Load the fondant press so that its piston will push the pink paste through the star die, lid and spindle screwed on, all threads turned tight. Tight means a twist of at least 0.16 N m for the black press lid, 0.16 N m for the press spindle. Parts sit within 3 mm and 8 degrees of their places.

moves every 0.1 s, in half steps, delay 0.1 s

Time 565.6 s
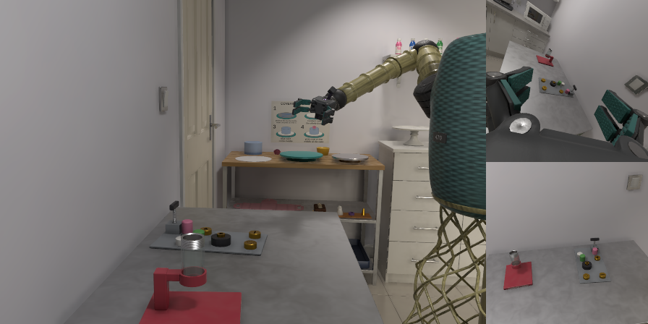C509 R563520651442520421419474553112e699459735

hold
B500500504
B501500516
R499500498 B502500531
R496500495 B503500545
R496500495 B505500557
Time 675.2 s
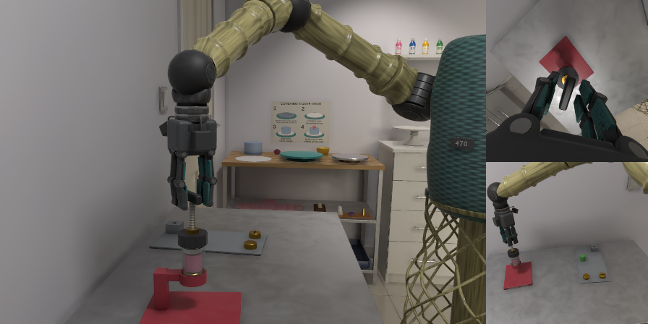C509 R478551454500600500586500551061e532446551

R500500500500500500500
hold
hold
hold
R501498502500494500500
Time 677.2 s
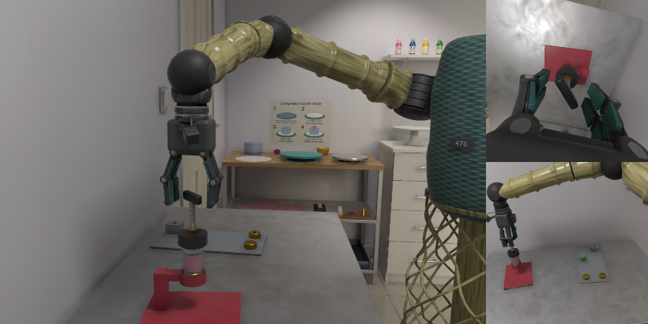C509 R477551455501600500400501491069e520464563

R500500500500408500500
R502500499500434500500
R502500499500460500460
R502500499500482500460
R502500499500498500460
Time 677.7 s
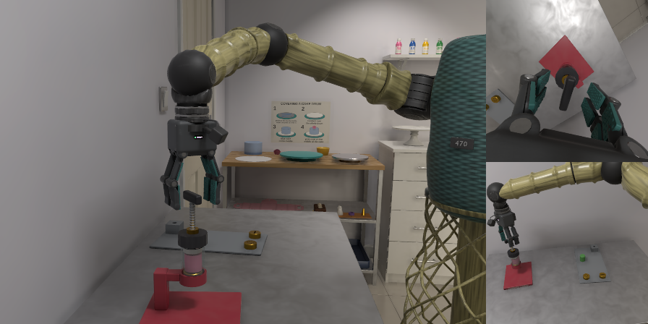C509 R477551455500600500414500449053e519468564

R500498500500508500460
R500498500500532500480
R502500499500570500500
R503500500500598500500
R503500500498604501495
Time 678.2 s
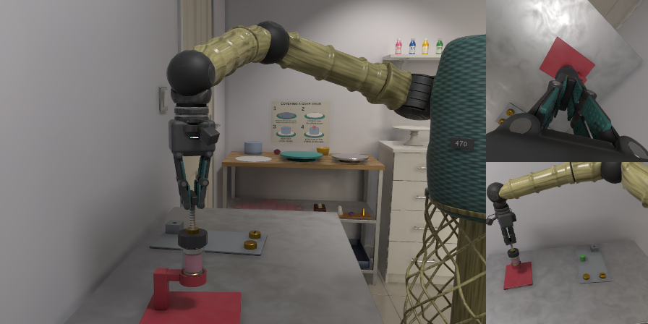C509 R477551455501600500400501504013e520465563

R503500500498604501500
R503500500498604501500e513470487
R503498500498606501500
R503498500500606503500
R503498500500604503500
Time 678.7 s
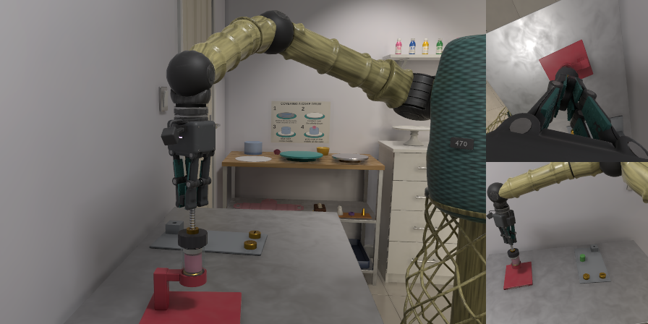C509 R477551455501600500440501580013e523459560

R503498500498606501500
R503498500500606503500
R503498500500604503500
R502498499500598503500
R502498499501588502500
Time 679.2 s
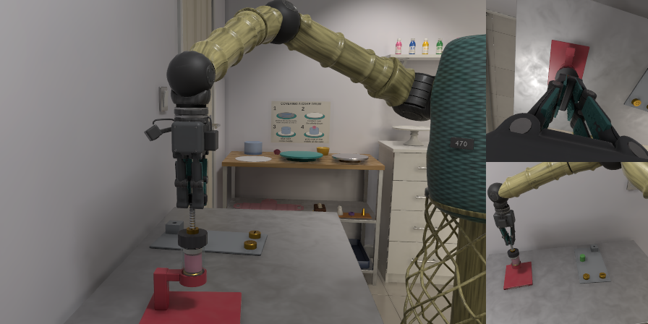C509 R477551455500600500541500591013e527452556

R502498499501574502500e520476480
R502498499500564503500
R502498499500552503500
R502498499501542502500
R502498499501532502500
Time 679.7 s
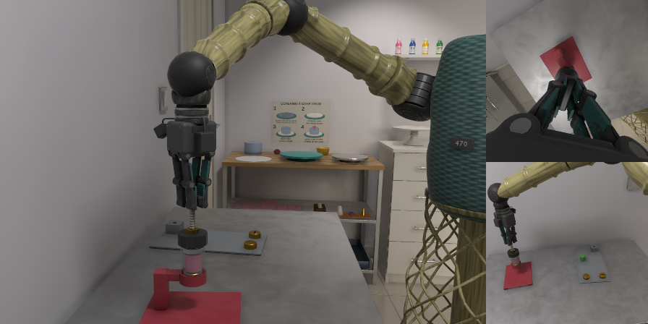C509 R477551455500600500578500562013e530448553

R502498499501524502500
R502498499501516502500
hold
hold
R502498499501502502537
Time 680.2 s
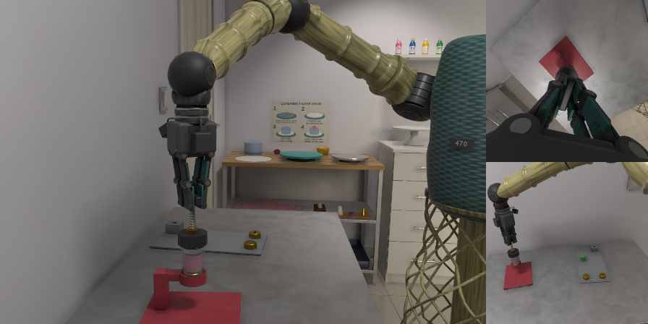C509 R477551455500600500585500552013e531447552

hold
hold
hold
R498498501
R500490500
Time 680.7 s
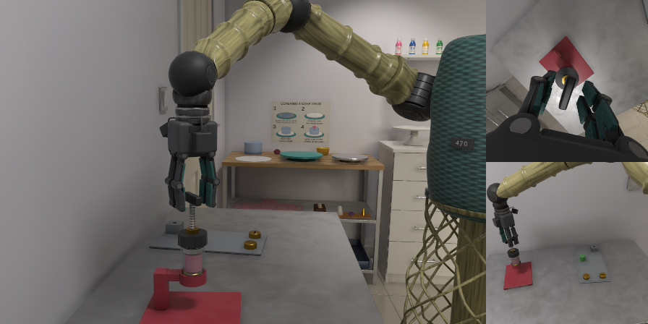C509 R478551455500600500586500552050e532447551

R500480500
R503464500
R504448502
R514434512
R527430525
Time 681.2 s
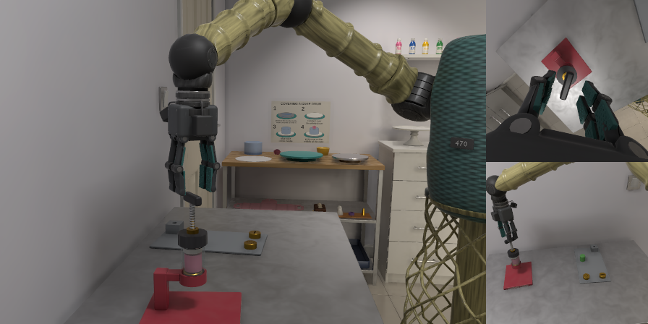C509 R479538456499600500586501552050e534441555

R545446541
R558470551
R555486551e519450551
R545492541
R531496527
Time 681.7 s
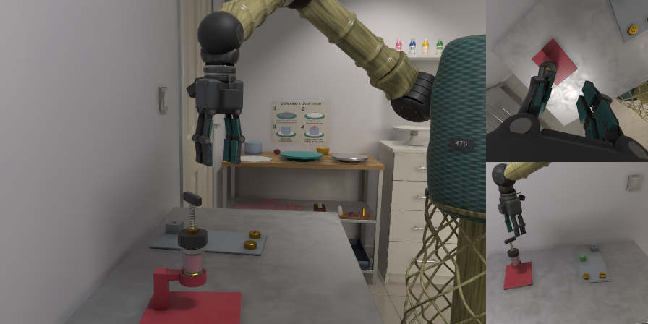C509 R492531467499600500586501552050e538427568

R519498515
R509500508
hold
hold
hold
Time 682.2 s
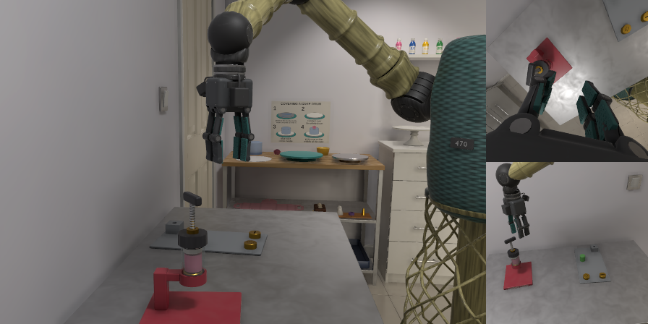C509 R494531470500600500586500552050e539425570

hold
hold
hold
hold
hold
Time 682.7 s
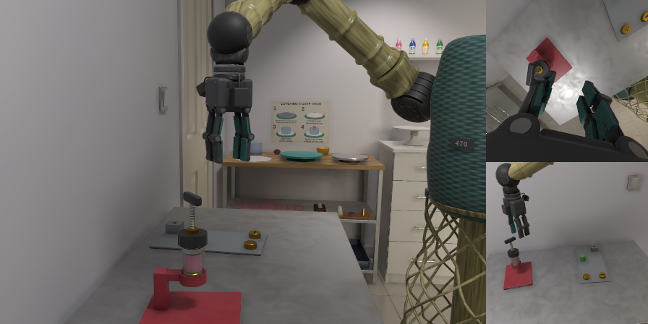C509 R494531470500600500586500552050e539425570

hold
hold
hold
hold
hold
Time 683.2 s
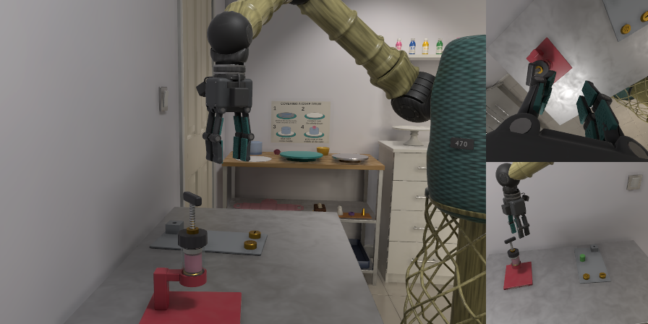C509 R494531470500600500586500552050e539425570

done
